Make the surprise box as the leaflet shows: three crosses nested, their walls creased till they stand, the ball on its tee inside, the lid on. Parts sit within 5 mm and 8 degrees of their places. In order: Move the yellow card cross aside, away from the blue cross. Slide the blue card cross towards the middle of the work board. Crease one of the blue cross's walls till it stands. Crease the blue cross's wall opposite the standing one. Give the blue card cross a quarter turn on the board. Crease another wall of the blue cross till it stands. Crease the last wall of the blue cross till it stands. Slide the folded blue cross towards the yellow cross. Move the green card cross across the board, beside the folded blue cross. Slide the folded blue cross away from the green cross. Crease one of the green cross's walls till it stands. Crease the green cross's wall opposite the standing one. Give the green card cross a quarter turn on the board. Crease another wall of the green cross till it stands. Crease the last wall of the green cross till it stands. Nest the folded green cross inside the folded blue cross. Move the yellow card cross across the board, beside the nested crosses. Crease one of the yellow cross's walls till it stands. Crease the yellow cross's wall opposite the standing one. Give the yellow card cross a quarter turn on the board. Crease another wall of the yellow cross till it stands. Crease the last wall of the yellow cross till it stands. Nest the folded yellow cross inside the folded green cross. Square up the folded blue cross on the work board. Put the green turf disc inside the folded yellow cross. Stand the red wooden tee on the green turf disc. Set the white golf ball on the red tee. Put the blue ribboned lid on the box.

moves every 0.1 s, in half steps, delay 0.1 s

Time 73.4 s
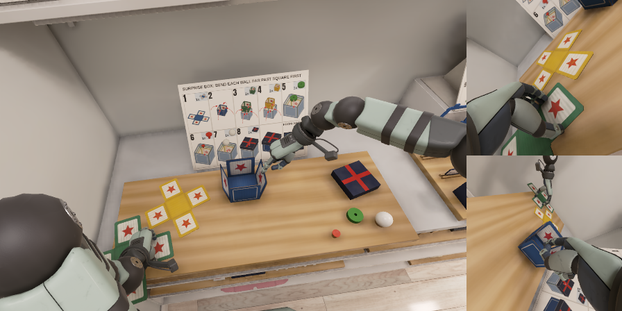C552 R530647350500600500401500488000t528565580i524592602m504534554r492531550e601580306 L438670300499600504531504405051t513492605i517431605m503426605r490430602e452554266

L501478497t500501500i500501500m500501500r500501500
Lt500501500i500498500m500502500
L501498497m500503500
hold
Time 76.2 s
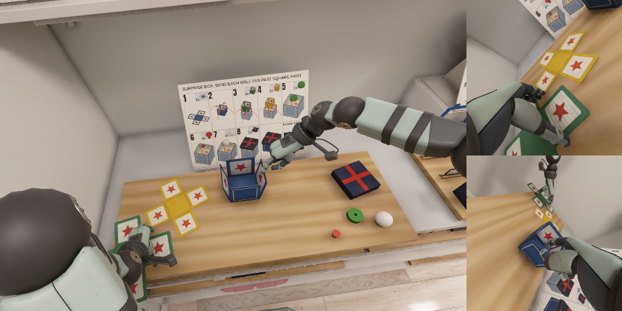C552 R530647350500600500401500488000t528565580i524592602m504534554r492531550e601580306 L437669301499600502533502406081t513509604i518413605m503413606r490412602e453555268

L501514497
L501506497
Lm500499500
hold
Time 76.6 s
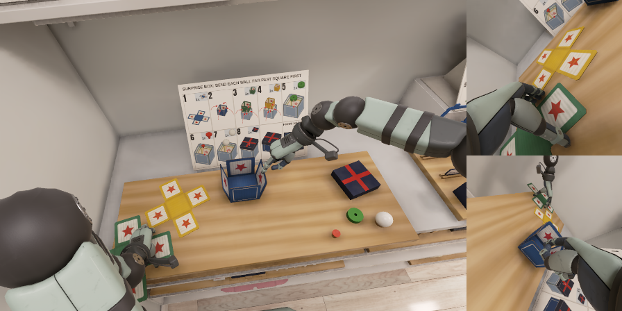C552 R530647350500600500401500488000t528565580i524592602m504534554r492531550e601580306 L437671301499600503533503406081t513509604i518413605m503413605r490412602e452557269

hold
L501504496t500494501i500505501m500503500r500503500
L501504496502500499500t500491501i500509501m500507500r500506500
Lt500488500i500511500m500510500r500509500
L501502496t500485501i500511500m500513501r500511500
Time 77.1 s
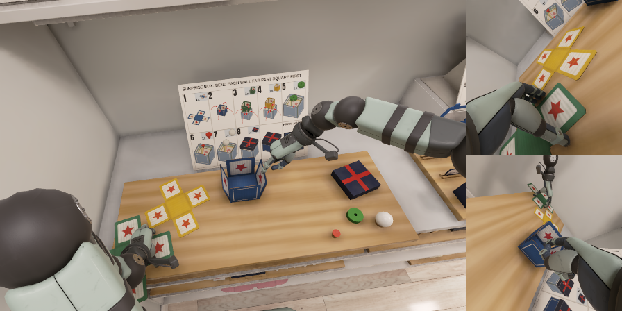C552 R530647350500600500401500488000t528565580i524592602m504534554r492531550e601580306 L437672301499600503533503406078t512508604i518419606m503416605r490416602e452557268

Lt500484501i500510499m500513500r500511500
L500504500503500501500t500498501i500496500m500512500r500511500
Lt500492501i500501500m500501500r500504500
Lt501487501i500504500m500501500
